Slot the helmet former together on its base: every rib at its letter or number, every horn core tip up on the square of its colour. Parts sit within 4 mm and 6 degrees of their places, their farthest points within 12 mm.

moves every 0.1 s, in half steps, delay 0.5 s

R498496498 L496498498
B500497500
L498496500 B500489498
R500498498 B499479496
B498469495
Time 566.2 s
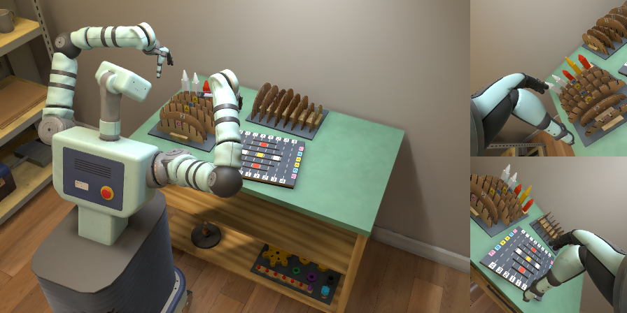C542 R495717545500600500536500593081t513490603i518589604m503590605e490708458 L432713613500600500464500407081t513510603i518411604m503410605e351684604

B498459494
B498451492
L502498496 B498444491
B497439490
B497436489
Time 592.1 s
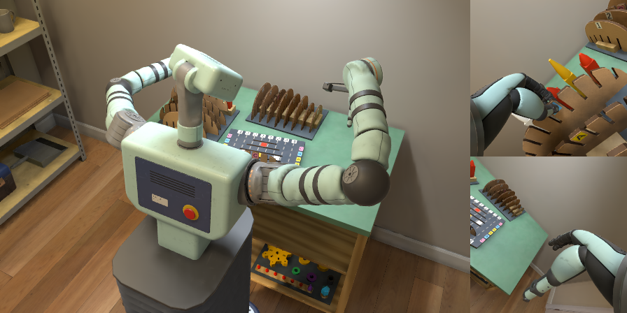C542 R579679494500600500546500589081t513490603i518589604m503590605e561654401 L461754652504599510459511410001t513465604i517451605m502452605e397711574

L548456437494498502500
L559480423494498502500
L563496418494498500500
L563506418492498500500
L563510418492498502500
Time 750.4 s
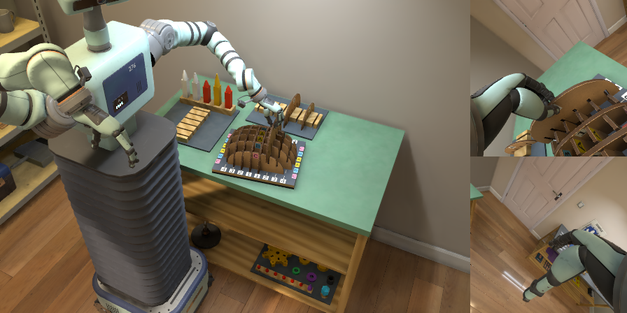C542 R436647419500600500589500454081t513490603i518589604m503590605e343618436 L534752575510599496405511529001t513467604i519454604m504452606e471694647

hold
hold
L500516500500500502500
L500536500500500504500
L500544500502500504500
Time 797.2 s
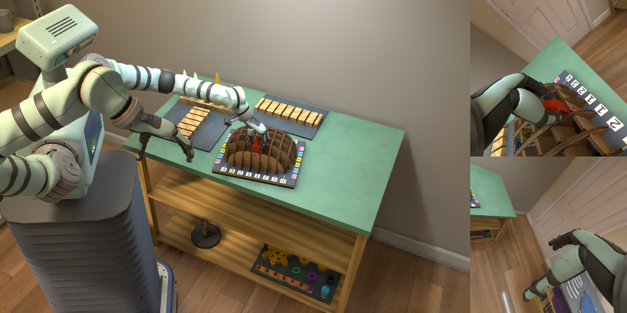C542 R461647416500600500600500505081t513490603i518589604m503590605e374631391 L518764562498600500404498529021t512479606i518445606m502445605e433721604

Lt500506499i500492499m500491500
Lm501489500
Lt501503499i500495499m501489500
L498492500m501496499
L498470500i499500500m501502500
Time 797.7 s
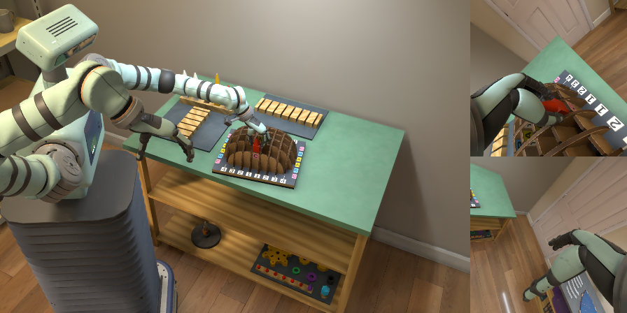C542 R461647417500600500600500505081t513490603i518589604m503590605e374631391 L518763562498600500404498529025t512481606i518443607m502443605e433721605

L498448500m500504500
L496438502
L493440510500496500500i500501500m500502500
L488448533500486500500
L483462557500476500500
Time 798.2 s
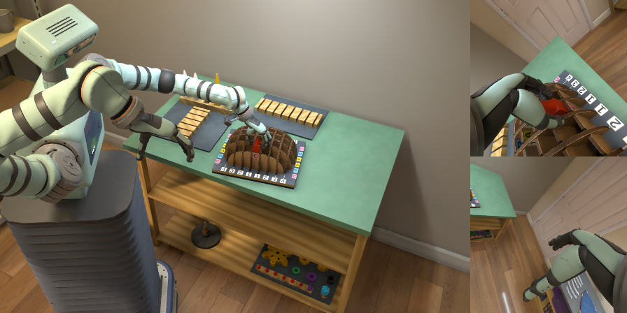C542 R461647417500600500600500505081t513490603i518589604m503590605e374631391 L518763562498600500404498529040t513486605i518435605m503431605e433721605

L477478575500468500500e468492536
L475488585500464500500
L473496587500462500500
L473500587500462498500
L473504587502462498500
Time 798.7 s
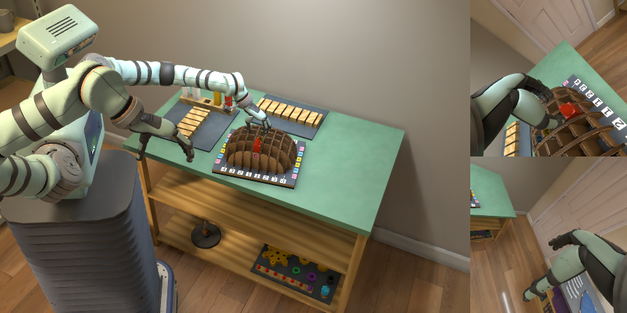C542 R461647416500600500600500505081t513490603i518589604m503590605e374631391 L517748567498600500402498522037t513486605i517436606m503436605e431713611

L473502585502464500500
L473502587500464500500
L475502587500462500500
L475502587502462500500
L473502585502462500500
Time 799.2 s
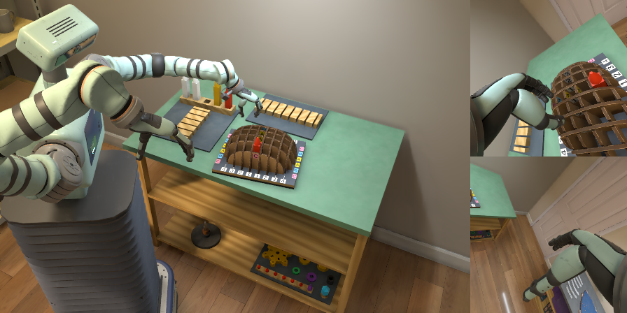C542 R461647417500600500600500505081t513490603i518589604m503590605e374631391 L511747588499600499400499491037t513486605i518436606m503436605e422712619

L473502585502462500500
L473502585502462500500
L475502585502462500500
L475502585502464500500
L473504585502464500500
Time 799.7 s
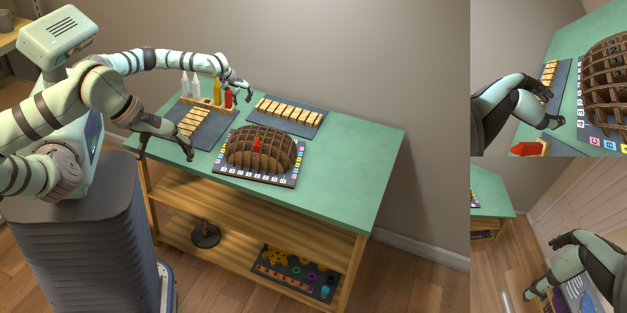C542 R461647417500600500600500505081t513490603i518589604m503590605e374631391 L504748612500600499410499456037t513486605i518436606m503436605e413708626

L473504585502462500500
L475508577502466500500
L480514563502472500500
L485518545502480500500
L490518525500488498500
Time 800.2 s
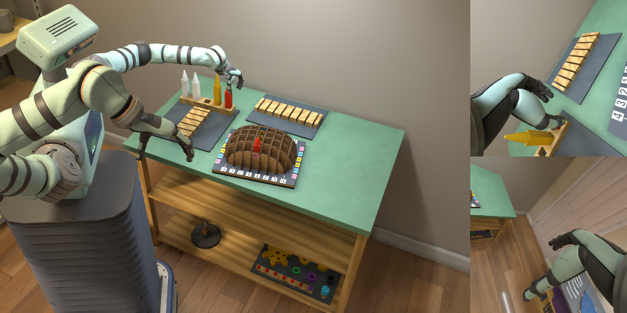C542 R461647417500600500600500505081t513490603i518589604m503590605e374631391 L497750638500600499434499425037t513486605i518436606m503436605e406705630

L495508512500494498500
hold
L498496498
hold
hold
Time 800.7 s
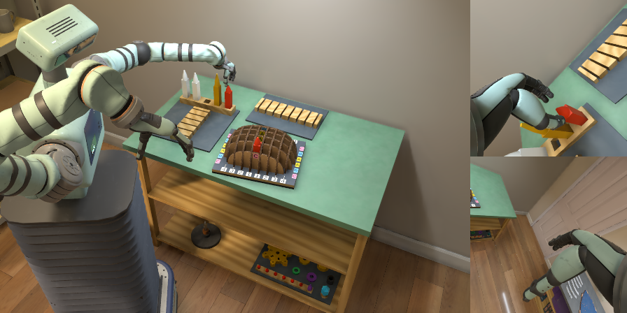C542 R461647417500600500600500505081t513490603i518589604m503590605e374631391 L492754655500600500454500411037t513486605i518436606m503436605e406706630

L498500498
L498514498
L498528498
L498532498
L498532500
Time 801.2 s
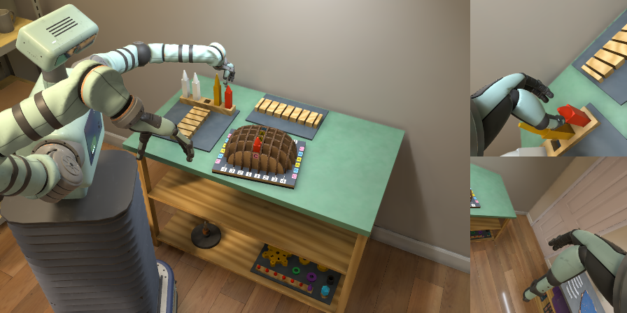C542 R461647417500600500600500505081t513490603i518589604m503590605e374631391 L492755656500600500457500410037t513486605i518436606m503436605e406706629

L498532498
L498530498
L498516500
hold
hold
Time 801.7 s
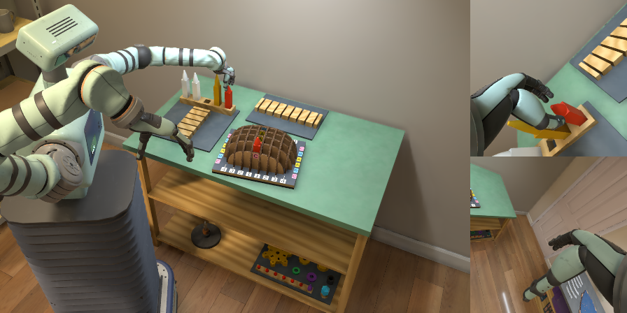C542 R461647417500600500600500505081t513490603i518589604m503590605e374631391 L492762656500600500457500410037t513486605i518436606m503436605e407710628

hold
Lt500489500i501505501m500506501
hold
Li500506500m500506500
Li499507499m500505499
